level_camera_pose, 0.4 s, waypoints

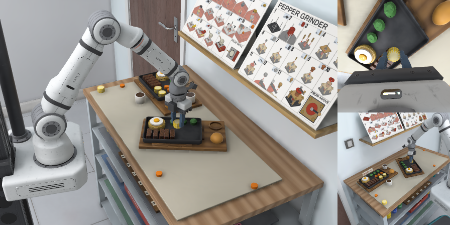R 41 1020 1457, 0 100 1, 73 1 -68, 35. Base. Camera 1968, 0 55 83, 100 0 0
R510755614500600501573501432035 B500500500

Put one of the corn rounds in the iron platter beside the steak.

R516761607500600501573500432031
